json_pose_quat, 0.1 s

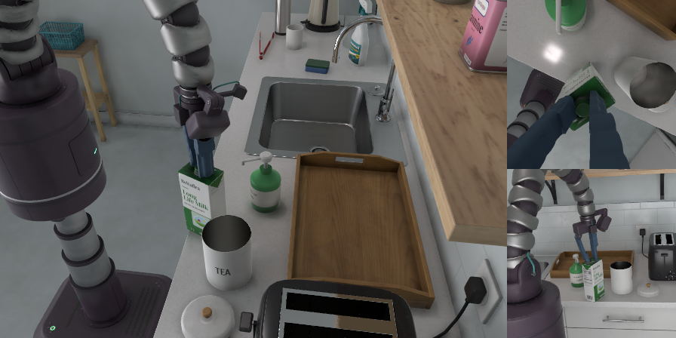R 523 -168 204, 3 -5 -100, 61 -79 6, 25. Camera 728 -873 800, -10 77 -63, 99 13 0
{"arm": {"position": [0.523, -0.168, 0.204], "rotation": [0.029, 0.945, 0.325, 0.005], "gripper": 0.025}}

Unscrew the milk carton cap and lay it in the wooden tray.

{"arm": {"position": [0.523, -0.163, 0.199], "rotation": [0.023, 0.873, 0.488, 0.010], "gripper": 0.000}}
